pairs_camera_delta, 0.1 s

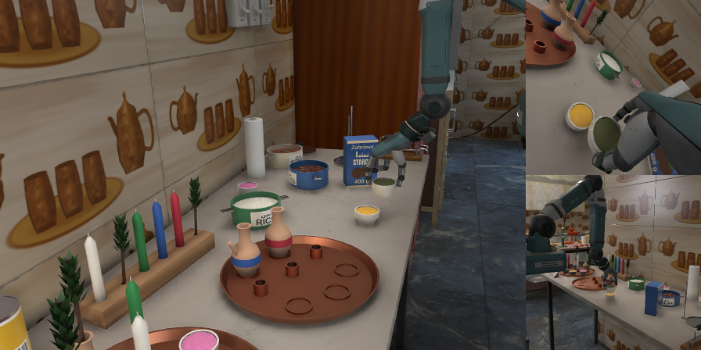R 329 17 1235, 5 94 33, -94 -7 34, 38, tips 15 11 124, 15 84 125, 7 44 65. Base. Camera 529, -5 -95 -32

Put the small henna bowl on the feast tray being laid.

position x=-32 y=+13 z=-49 rotation rx=-0.9 ry=-7.1 rz=-2.3 grip=-15 thumb thumb_x=+1 thumb_y=+10 thumb_z=-1 index index_x=+1 index_y=-9 index_z=-1 middle middle_x=+0 middle_y=+0 middle_z=-3
